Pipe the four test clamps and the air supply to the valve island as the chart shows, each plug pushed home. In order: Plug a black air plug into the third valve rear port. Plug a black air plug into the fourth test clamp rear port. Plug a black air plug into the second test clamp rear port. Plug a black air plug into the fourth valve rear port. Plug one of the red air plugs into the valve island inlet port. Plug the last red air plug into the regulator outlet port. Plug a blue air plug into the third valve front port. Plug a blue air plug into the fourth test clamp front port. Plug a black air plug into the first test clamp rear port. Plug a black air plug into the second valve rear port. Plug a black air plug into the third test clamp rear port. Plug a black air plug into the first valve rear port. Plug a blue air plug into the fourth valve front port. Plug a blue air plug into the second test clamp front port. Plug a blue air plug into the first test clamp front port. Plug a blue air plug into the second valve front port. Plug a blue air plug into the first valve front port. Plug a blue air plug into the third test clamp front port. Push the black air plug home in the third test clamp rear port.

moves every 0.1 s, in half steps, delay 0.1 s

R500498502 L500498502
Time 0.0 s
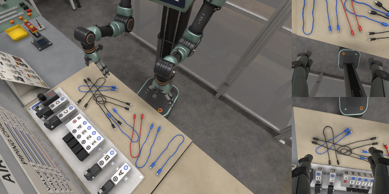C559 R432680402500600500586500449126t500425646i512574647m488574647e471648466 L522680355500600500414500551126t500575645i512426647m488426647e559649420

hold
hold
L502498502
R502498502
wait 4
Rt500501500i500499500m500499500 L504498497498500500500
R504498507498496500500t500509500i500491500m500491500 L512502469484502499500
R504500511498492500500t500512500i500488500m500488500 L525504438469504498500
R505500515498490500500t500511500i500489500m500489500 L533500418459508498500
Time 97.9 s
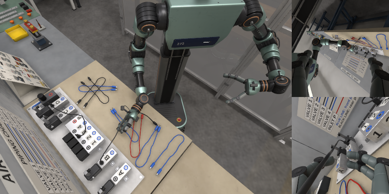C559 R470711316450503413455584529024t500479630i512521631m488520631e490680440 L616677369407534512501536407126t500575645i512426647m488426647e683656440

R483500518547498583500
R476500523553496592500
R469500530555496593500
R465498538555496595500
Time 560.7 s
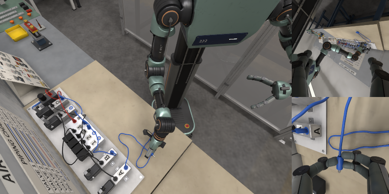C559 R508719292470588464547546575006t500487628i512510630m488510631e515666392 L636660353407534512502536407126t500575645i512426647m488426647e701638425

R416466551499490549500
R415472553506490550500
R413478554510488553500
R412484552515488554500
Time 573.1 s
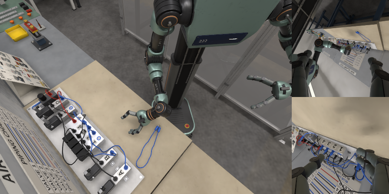C559 R480712328421561488549549428074t500454646i512545647m488545647e515665413 L636661353407534512502536407126t500575645i512426647m488426647e700638425

R521502504454538474500
R521502504456540474500
R523502504456542472500
R523502502458544474500
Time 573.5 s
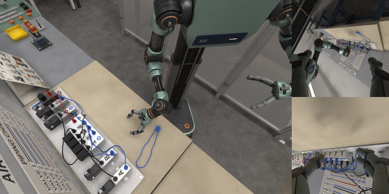C559 R485712328430571488530513406074t500454646i512545647m488545647e515664414 L636661353407534512502536407126t500575645i512426647m488426647e700638425

R523502502460544475500
R525502501460546473500
R525504503462548473500
R525504503466548472500
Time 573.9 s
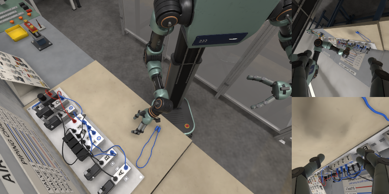C559 R491713329441580487497482402074t500454646i512545647m488545647e513664415 L636661353407534512502536407126t500575645i512426647m488426647e700638425

R527504503468552472500
R529504502470552473500
R531506502470554473500
R529508502475554474500
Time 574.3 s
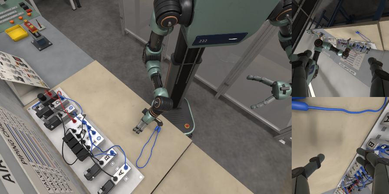C559 R497715329453587488457465417074t500454646i512545647m488545647e512664414 L636661353407534512502536407126t500575645i512426647m488426647e700638425

R529508502479556474500
R533508502480558473500
R535510501482558473500
R535512503485558474500
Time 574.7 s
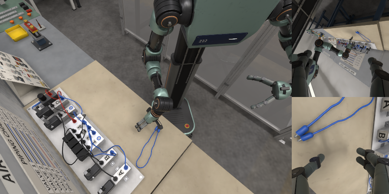C559 R504717329465593491422466447074t500454646i512545647m488545647e512664413 L636661353407534512502536407126t500575645i512426647m488426647e700638425

R537512503489560474500
R541514502493560475500
R543516502495560476500
R545518503499558476500
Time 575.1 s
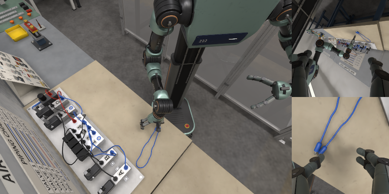C559 R513720329480598496403479488074t500454646i512545647m488545647e512665411 L636661353407534512502536407126t500575645i512426647m488426647e700638425

R545518503504556477500
R541518502504550481500
R539520502507544484500
R535518501508536486500
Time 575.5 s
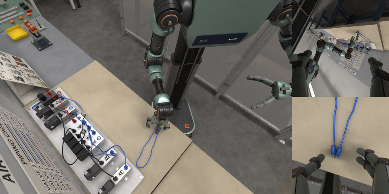C559 R523724330494600503404494526074t500454646i512545647m488545647e514666407 L636661353407534512502536407126t500575645i512426647m488426647e700638425

R523508502506520491500
hold
R498498502500500500500
hold
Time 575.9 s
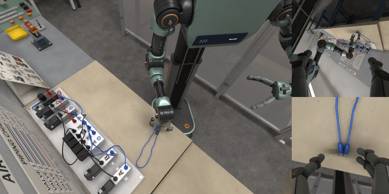C559 R527726330500600507408497538074t500454646i512545647m488545647e516666404 L636661353407534512502536407126t500575645i512426647m488426647e700638425

hold
hold
hold
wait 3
R474504513501514504500
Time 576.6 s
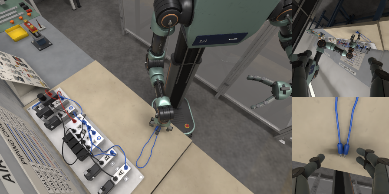C559 R527726330500600507408497538074t500454646i512545647m488545647e516666405 L636661353407534512502536407126t500575645i512426647m488426647e700638425

R450508526500526508500
R441514530500530510500
R447516529500528510500
R465514519501518506500
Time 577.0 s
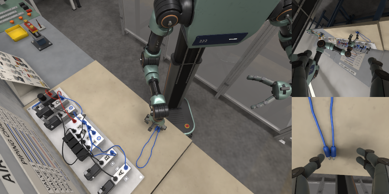C559 R518728335495600508416492553074t500454646i512545647m488545647e509665408 L636661353407534512502536407126t500575645i512426647m488426647e701638425

R487510507500506502500
R496508503
R497508505
R495508505t500499500
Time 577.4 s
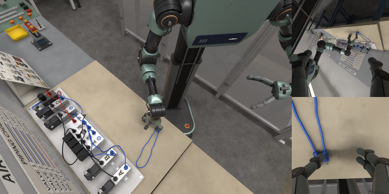C559 R515731336494599508419490558074t500454645i512545647m488545647e506664409 L636661353407534512502536407126t500575645i512426647m488426647e700638425

R491510508
R489512508
R488514511
R479512516t500503501
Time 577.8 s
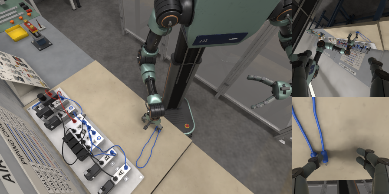C559 R514731336495600507419491558077t500451645i512545647m488545647e504663410 L636661353407534512502536407126t500575645i512426647m488426647e700638425

R468510525t500505501
R461512530t500507501
R463512530t500504501i500497498m500497498
R475514519t500510501i500495500m500495500
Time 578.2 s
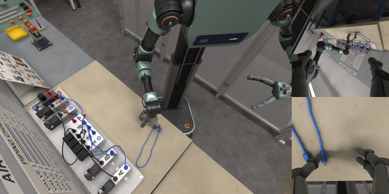C559 R510732339496600507419493558080t500448645i512545646m488545647e499661412 L636661353407534512502536407126t500575645i512426647m488426647e700638425

R490518510505500503500
R500520502502500502500t500509500i500497501m500497501
R506514497t500506500i500496499m500496499
R504518497502500502500t500506500i500495498m500496498
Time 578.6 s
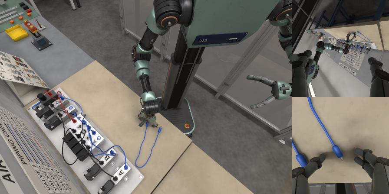C559 R509733341496600506419493558066t500458645i512540646m488540646e497660413 L636660353407534512502536407126t500575645i512426647m488426647e700638425

R504520497502500502500t500505500m500496497
R500522500502500502500t500504501i500496498m500496498
R498524502502500502500t500503501i500497498m500497498
R498526502t500502500i500497497m500497498
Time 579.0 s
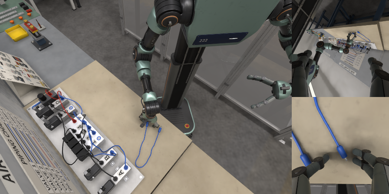C559 R510734339498600504418496558051t500466643i512535644m488535644e498661413 L636661353407534512502536407126t500575645i512426647m488426647e700638425

R498528502504502501500t500501500i500497498m500497498
R496526503t500501499i500497497m500497497
R496524503t500500499i500497498m500497498
R496522503505500503500t500501500i500497498m500497498
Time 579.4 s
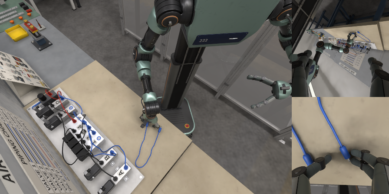C559 R512735338500600503419498558042t500472640i512531641m488531641e498661413 L636661353407534512502536407126t500575645i512426647m488426647e700639425

R496520503t500501500i500498498m500497498
Ri500498498
Rt500500501i500498498m500498498
Rt500500501i500498498m500498498
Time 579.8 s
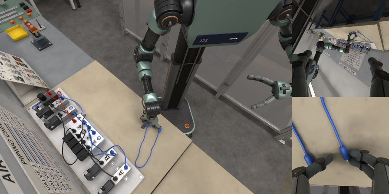C559 R513736338500600503418498558036t500475637i512528638m488528638e500662413 L636661353407534512502536407126t500575645i512426647m488426647e700639425

Rt500501500i500498498m500498498
Rt500502499i500498498m500498498
Rt500503498i500498497m500497497
Rt500503498i500497496m500497496
